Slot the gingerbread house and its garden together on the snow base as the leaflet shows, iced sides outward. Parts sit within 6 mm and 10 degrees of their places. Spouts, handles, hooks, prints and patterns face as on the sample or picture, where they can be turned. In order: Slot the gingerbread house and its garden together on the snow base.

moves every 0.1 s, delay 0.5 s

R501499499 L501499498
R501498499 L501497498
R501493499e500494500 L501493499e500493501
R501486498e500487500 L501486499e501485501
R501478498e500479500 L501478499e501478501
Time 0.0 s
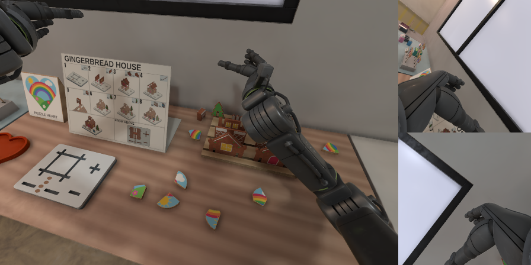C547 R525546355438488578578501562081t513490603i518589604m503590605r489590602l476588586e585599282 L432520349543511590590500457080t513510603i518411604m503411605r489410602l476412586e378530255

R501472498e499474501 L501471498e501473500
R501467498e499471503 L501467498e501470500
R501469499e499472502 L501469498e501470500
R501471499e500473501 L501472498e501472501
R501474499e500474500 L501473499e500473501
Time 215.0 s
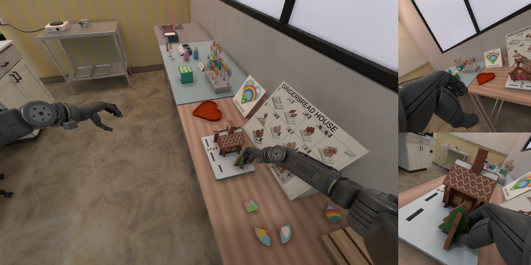C547 R553667360463593492475498597003t513532605i517548605m503548605r489544602l477545591e596595276 L427601357539590518466532412045t512490604i518432606m504432605r490431602l477430592e376557261

Rt500498500i500502500m500502500r500503500l500503500
R500498499t500498500i500502500m500503500r500503500l500503500
Rt500494500i500505500m500505500r500506500l500506500
R501498499t500489500i500510500m500510500r500509500l500512500
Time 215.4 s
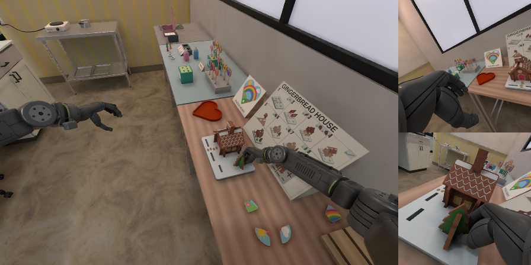C547 R553667360463593492475498597004t512532605i518548605m503549605r489544602l477545591e596595276 L427601357539590518466532412045t512490604i518432606m504432605r490431602l477430592e376557261

R502497499t500487500i500512500m500513500r500513500l499512501
R504495500m500508500l500511501
R509488501i500504500r500509500l500507500
R513482501499501500500
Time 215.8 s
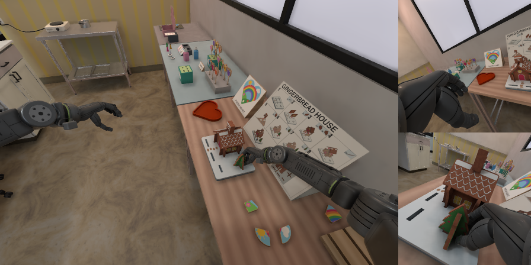C547 R553667359463593492475498597010t512529605i518551605m503552605r489547602l477549591e596595276 L427601357539590518466532412045t512490604i518432606m504432605r490431602l477430592e376556261

R518474498498502500500
R521469494497503500500
R524465486496505500500
R525466477494507500500
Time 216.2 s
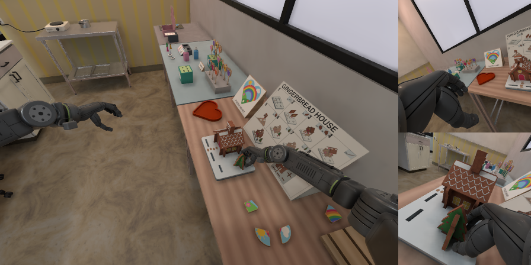C547 R554666360463593492475498597034t512516605i518563606m503564605r489560602l476563592e597595276 L427601357539590518466532412045t512490604i518432606m504432605r490431602l477430592e376556260

R527471468493509500500
R528477461492510501500
R530482456492510502500
R531486453492510502500
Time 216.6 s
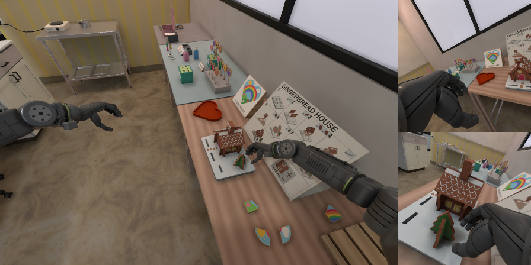C547 R560657359463593491477500597036t512515605i518563606m503564605r489564602l477565592e602591275 L427601357540590518466532412045t512490604i518432606m504432605r490431602l477430592e376556260

R531489452492510502500
R532492451492511502500e523476462
R532494451492511503500
R532496451493511503500
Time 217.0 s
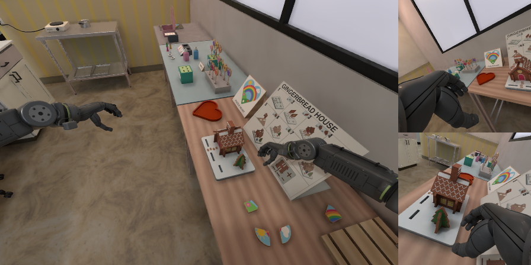C547 R569647349462592488488508599036t512515605i518563606m503564605r489564602l477565592e614583266 L427601357540590518466532412045t512490604i518432606m504432605r490431602l477430592e376557261

R533497451493511503500
R534498450494511503500
R534498450495511503500
R533499451496511503500
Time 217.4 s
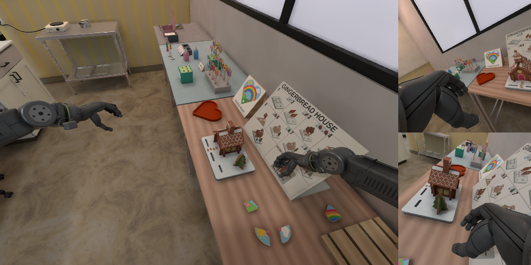C547 R579644333459590485500516599036t512515605i518563606m503564605r489564602l477565592e623575253 L427601357539590518466532412045t512490604i518432606m504432605r490431602l477430592e376557261

R534500451497512503500
R534501451497512503500
R534501452498512502500
R532501455498511502500
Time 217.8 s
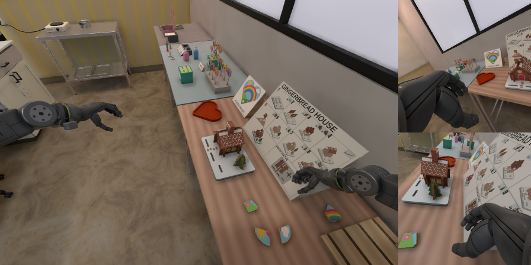C547 R591643316453587485513524596036t512515605i518563606m503564605r489564602l477565592e629567238 L427601358539590518466532412045t512490604i518432606m504432605r490431602l477430592e376557261

R530502458499510501500
R528502460500510501500
R527503462500510500500
R527503463501510500500
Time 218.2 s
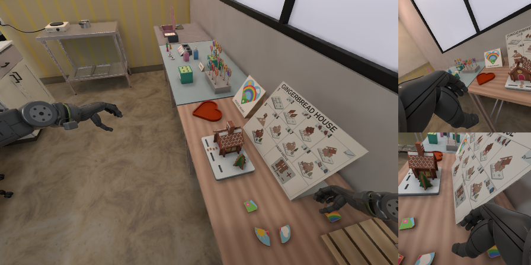C547 R602643300448585489526528593036t512515605i518563606m503564605r489564602l477565592e630557225 L427601358539590518466532412045t512490604i518432606m504432605r490431602l477430592e376557261

R528503463501510500500
R529503462501510500500
R531504458502511500500
R534505455502512499500
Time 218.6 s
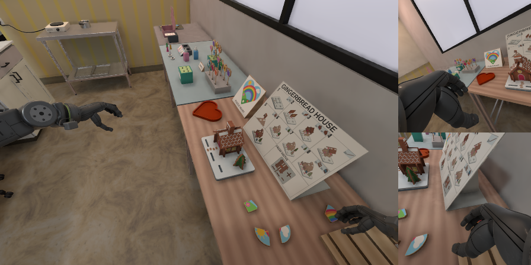C547 R612644286446584495536529589036t512515605i518563606m503564605r489564602l477565592e629548216 L427601358539590518466532412045t512490604i518432606m504432605r490431602l477430592e376557261

R536506453503513499500
R536507453503514498500
R536508453504514497500
R537509454504514496500e473527458 Le500500501
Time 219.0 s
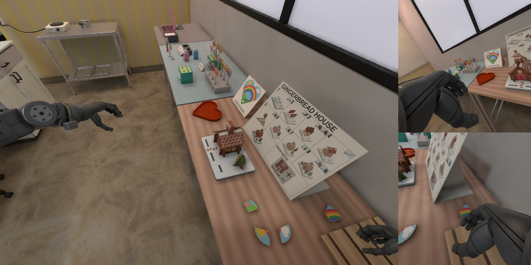C547 R622645274446584503547528584036t512515605i518563606m503564605r489564602l477565592e627546206 L427601358539590518466532412045t512490604i518432606m504432605r490431602l477430592e376557261

R537510455504514496500
R538510457504514496500
R538511458504514495500
R539512461505515494500
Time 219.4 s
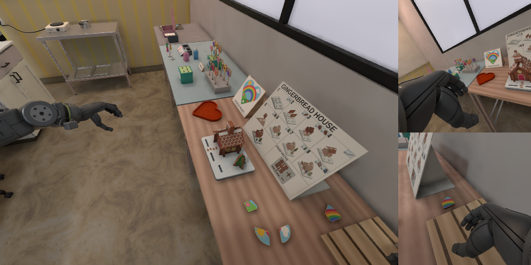C547 R634647259448584514560524576036t512515605i518563606m503564605r489564602l477565592e621550192 L427601358539590518466532412045t512490604i518432606m504432605r490431602l477430592e376557262

R540513463505515493500
R542515466504515493500
R543516471504514493500
R544518477504514492500
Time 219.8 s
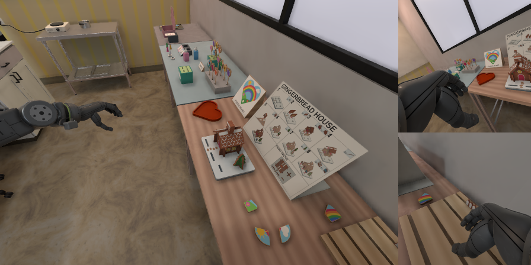C547 R648650244456586527573517566036t512515605i518563606m503564605r489564602l477565592e612559179 L427601358539590518466532412045t512490604i518432606m504432605r490431602l477430592e376556262

R543519486503514492500
R541520494503514493500e500539522
R533517502502511494500e501534523
R524514506501509495500
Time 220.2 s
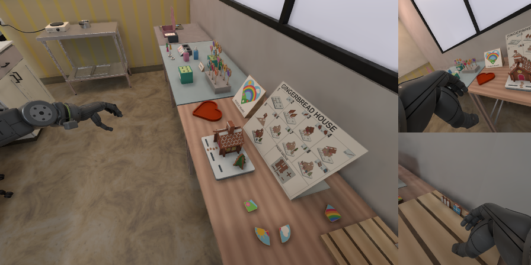C547 R662655232467586538584508553036t512515605i518563606m503564605r489564602l477565592e606570174 L427601358539590518466532412045t512490604i518432606m504432605r490431602l477430592e376556262

R514508507
R506504506500503498500
hold
hold
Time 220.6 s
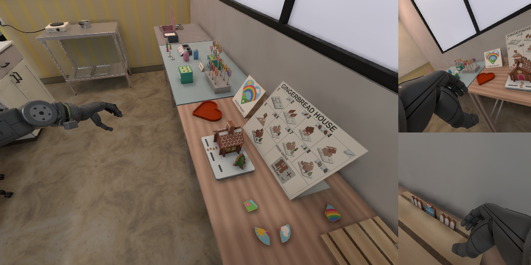C547 R677661228481586547592499539036t512515605i518563606m503564605r489564602l477565592e604583179 L427601358539590518466532412045t512490604i518432606m504432605r490431602l477430592e376556262

R500499500
hold
hold
hold
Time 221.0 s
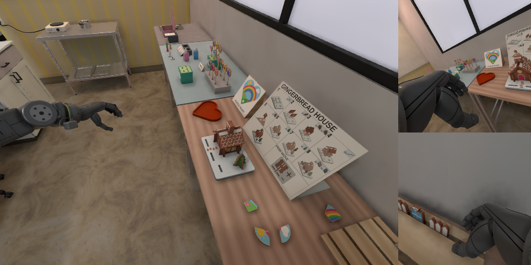C547 R682665230487587548594496534036t512515605i518563606m503564605r489564602l477565592e605590184 L427601358539590518466532412045t512490604i518432606m504432605r490431602l477430592e376556262

hold
R499500500
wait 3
R499500502t500508500i500494500m500495501r500495500l500495500
R498500505m500495501
R496501511500500499500t500508500i500494500m500495500r500495500l500495500
R495503516t500506500i500494500m500494500r500494500l500495500
R494504519t500506500i500494500m500494500r500494500l500495500
R495503519t500506500i500494500m500494500r500494500l500495500
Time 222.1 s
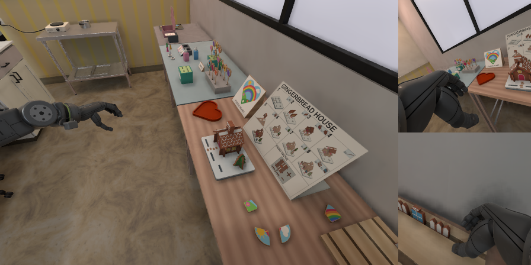C547 R681665231487587548594495533036t512515605i518563606m503564605r489564602l477565592e605590184 L427601358539590518466532412045t512490604i518432606m504432605r490431602l477430592e376556262

R496502515t500506499i500494499m500494499r500494500l500495500
R497501510t500506499i500494499m500494499r500494500l500495500
Rt500506500i500495500m500494500r500494500l500495500
Rt501500500i500501500m500495500r500494500l500495500
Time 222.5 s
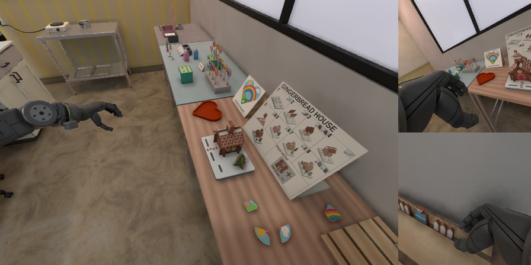C547 R681665234488587548594495533020t512524605i518556606m503557606r489558602l476559592e605590184 L427601358539590518466532412045t512490604i518432606m504432605r490431602l477430592e376556262

Rt501504498i500498499m500500499r500495500l501494500
Rt501509496i500496498m500499498
Rt501514494i499493497
Rt501514495i499492497m500497498l500499500
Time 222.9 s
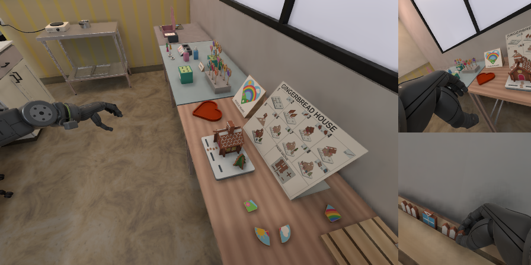C547 R679666240488587548594495533006t512531605i518549605m503549605r489550603l476552592e606590185 L427601358539590518466532412045t512490604i518432606m504432605r490431602l477430592e376556262

Rt501512496
Rm501496498
R500498499t500511496m501496499
R500495500
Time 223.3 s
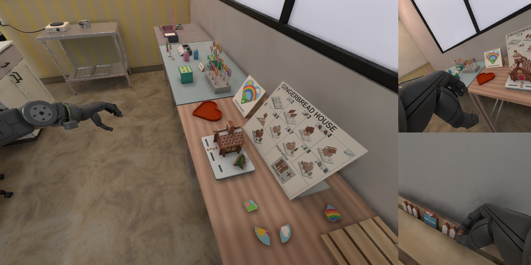C547 R679666240488587548594495533004t513532604i518549605m503548605r489544603l477546592e606590185 L427601358539590518466532412045t512490604i518432606m504432605r490431602l477430592e376556262

R500489500
R500482500
R500473499
R500466499
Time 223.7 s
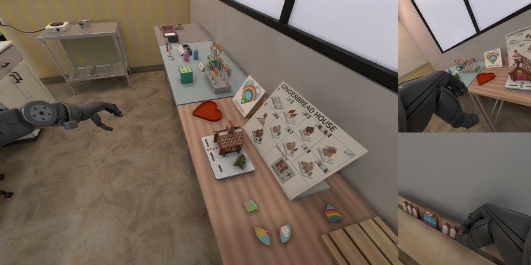C547 R679666240488587548594495533003t513533604i517549605m503548605r489543603l477545592e606590185 L427601358539590518466532412045t512490604i518432606m504432605r490431602l477430592e376556262

R499468500
R499474500
R499485500
hold
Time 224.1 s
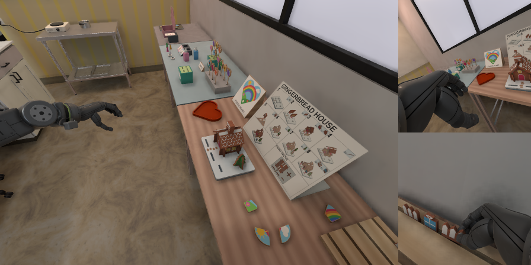C547 R679663240488587548594495533003t512533604i517549605m504549605r489543603l477545592e606588184 L427601358539590518466532412045t512490604i518432606m504432605r490431602l477430592e376556262

hold
hold
hold
B501504495
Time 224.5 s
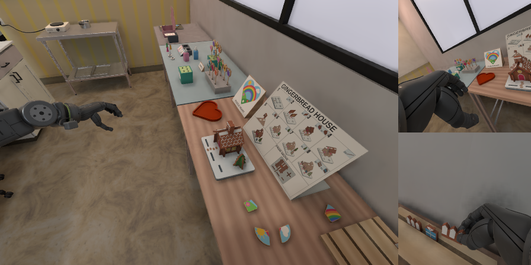C547 R679653240488587548594494533003t512533604i517549605m504549605r489543603l477545592e608578180 L427601358539590518466532412045t512490604i518432606m504432605r490431602l477430592e376556262

B504510487
B507518477
B510526468
B512533459
B515539451
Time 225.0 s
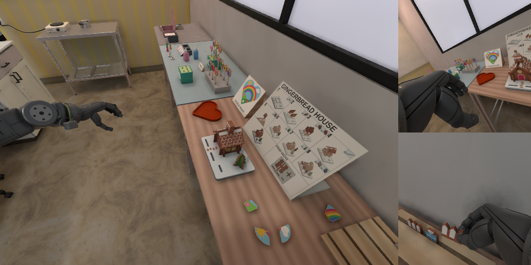C547 R679651240488587548594495533003t512533604i517549605m504549605r489543603l477545592e608576179 L427601358539590518466532412045t512490604i518432606m504432605r490431602l477430592e376556262

B518545443
Rm500495497 B520550436
B522554430
B524558426
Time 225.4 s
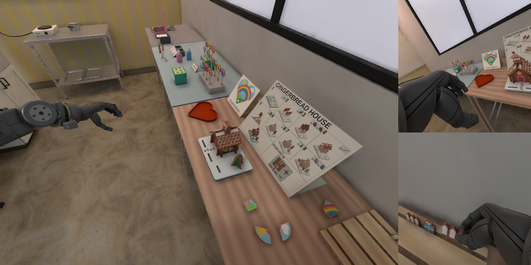C547 R678652240488587548594495533003t512533604i517549605m504549605r489543603l477545592e607576180 L426601358539590518466533412045t512490604i518432606m504432605r490431602l477430592e374556262

B526562422
B527564418
B528565416
B528565416
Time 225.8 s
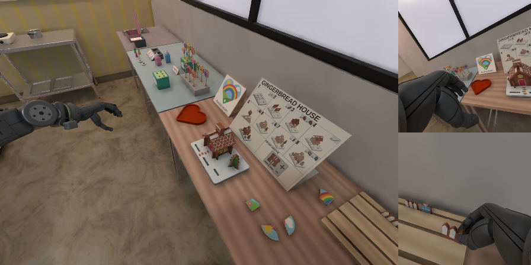C547 R679652240488587548594495533003t512533604i517549605m504548605r489543603l477545592e608576180 L427601358539590518466533412045t512490604i518432606m504432605r490431602l477430592e375556262

B528565416
B528564417
B527562420
B525559425
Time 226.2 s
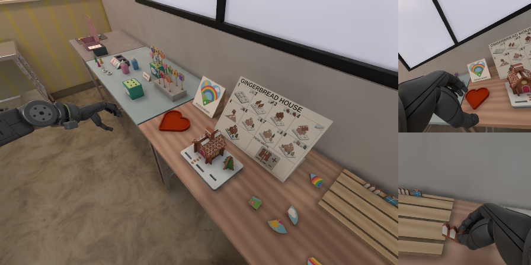C547 R679651240488587548594495533003t512533604i517549605m503548605r489543603l477545592e608576180 L427601358539590518466533412045t512490604i518432606m504432605r490431602l477430592e376556263

B523556429
B521552434
B518546441
B516540449
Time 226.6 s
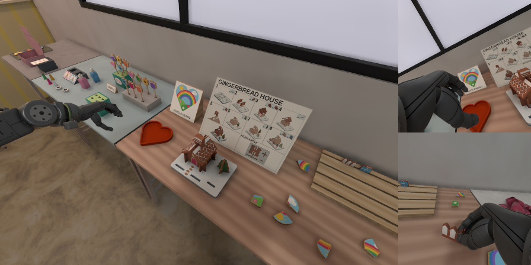C547 R679651240488587548594494533003t512533604i517549605m503548605r489543603l477545592e609576180 L427601358539590518466533412045t512490604i518432606m504432605r490431602l477430592e376556262

B513534457
B510528465
B507520474
B505513484
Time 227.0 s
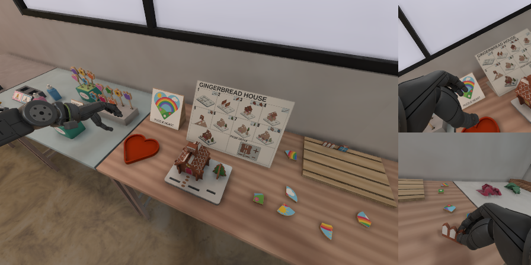C547 R679651240488587548594494533003t512533604i517549605m503548605r489543603l477545592e609576179 L427601358540590518466532412045t512490604i518432606m504432605r490431602l477430592e376556262

hold
hold
hold
hold
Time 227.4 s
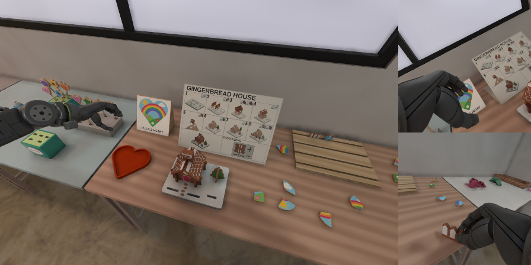C547 R679651240488587548594494533003t512533604i517549605m503548605r489543603l477545592e609576179 L427601358540590518466532412045t512490604i518432606m504432605r490431602l477430592e376556261

hold
hold
hold
Re496506499
